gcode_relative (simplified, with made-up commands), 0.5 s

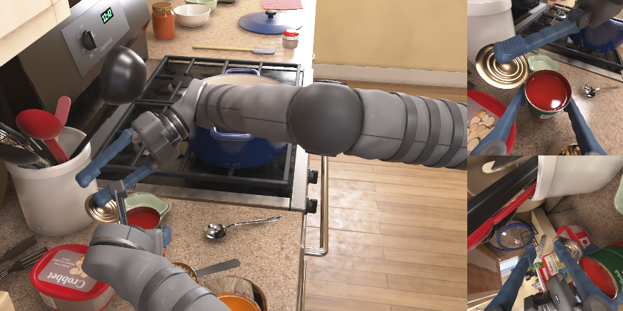R 767 -252 178, 71 58 -39, -30 -25 -92, 41. L 690 -248 67, 12 -78 -62, -99 -15 0, 73. Camera 464 397 708, 7 -82 -57, -100 -8 0

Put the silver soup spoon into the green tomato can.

T1 G91 G1 X-39.3 Y-17.6 Z-2.0 A-3.0 B-0.7 C1.1 S41.5
T2 G91 G1 X-0.3 Y-0.2 Z0.1 A0.0 B0.0 C0.0 S70.0
